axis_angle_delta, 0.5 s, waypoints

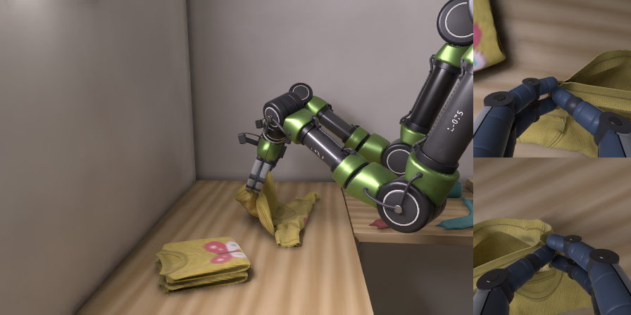R 601 -255 138, 36 -8 -93, -22 -97 0, 0, tips 0 -6 145, 12 3 147, -12 4 145. L 580 -37 138, 37 7 -93, 17 -98 0, 0, tips 0 9 144, 12 -3 146, -12 -1 145. Base. Camera 283 991 467, 31 -92 -23, -95 -31 -3

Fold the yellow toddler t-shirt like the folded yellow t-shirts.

right position: 0.0 0.0 2.5; rotation: -0.62 -0.72 -0.32 0.3; gripper: 0.1; thumb: 0.0 2.8 -1.8; index: 0.0 -2.5 -1.4; middle: 0.0 -2.0 -1.1
left position: 0.0 0.0 2.5; gripper: 0.0; thumb: 0.0 -2.8 -1.7; index: 0.0 2.2 -1.3; middle: 0.0 1.9 -1.1
base: 0.0 0.0 0.0
